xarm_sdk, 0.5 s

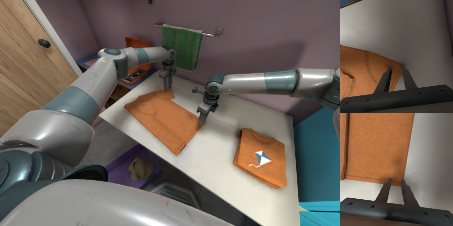R 563 -36 24, 0 0 -100, 91 -41 0, 35. L 792 254 24, 0 0 -100, 91 -41 0, 34. Base. Head 18 50. Camera 130 24 572, 61 20 -77, 31 -95 0
right.set_servo_cartesian([563.1, -36.1, 23.7, 179.9, 0.0, 65.6])
right.set_gripper_position(232)
left.set_servo_cartesian([792.4, 253.6, 23.7, -179.9, 0.1, 65.9])
left.set_gripper_position(229)
base.move(0.0, 0.0, 0.0)
head.move(17.9, 50.1)

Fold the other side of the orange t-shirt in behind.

right.set_servo_cartesian([562.7, -36.1, 17.5, 179.9, 0.0, 65.6])
left.set_servo_cartesian([792.4, 253.7, 16.1, -179.9, 0.1, 65.9])
base.move(0.1, 0.0, 0.0)
